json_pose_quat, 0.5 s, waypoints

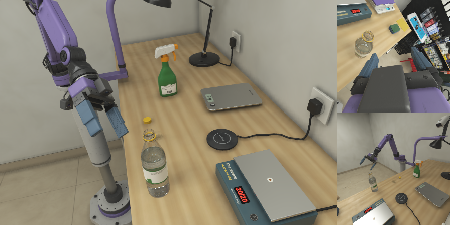R 659 190 1143, 79 27 -55, 61 -43 66, 94. Camera 1129 261 1493, -81 12 -58, 21 97 -10
{"arm": {"position": [0.659, 0.190, 1.143], "rotation": [0.136, 0.713, 0.515, 0.455], "gripper": 0.094}}

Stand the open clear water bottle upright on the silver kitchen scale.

{"arm": {"position": [0.662, 0.208, 1.123], "rotation": [0.045, 0.729, 0.479, 0.487]}}
